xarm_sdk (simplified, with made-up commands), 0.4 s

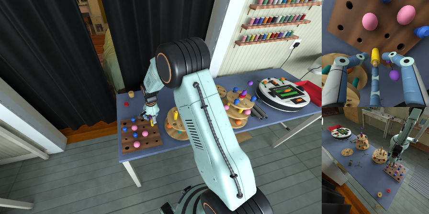R 496 -34 80, 0 0 -100, 98 -17 0, 36, tips 0 -26 146, 22 13 146, -22 12 147. Base. Camera 40 170 745, 58 -34 -74, -51 -86 0
arm.set_servo_cartesian([495.6, -33.7, 79.9, 180.0, -0.1, 80.0])
arm.set_gripper_position(213)
arm.move_thumb(0.0, -26.1, 146.2)
arm.move_index(22.3, 13.4, 146.4)
arm.move_middle(-22.0, 12.4, 146.7)
base.move(0.0, 0.0, 0.0)

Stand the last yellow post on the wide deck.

arm.set_servo_cartesian([495.6, -33.7, 74.9, 179.9, -0.1, 80.0])
arm.set_gripper_position(205)
arm.move_thumb(0.0, -24.2, 146.2)
arm.move_index(20.4, 11.9, 146.4)
arm.move_middle(-19.5, 11.5, 146.7)
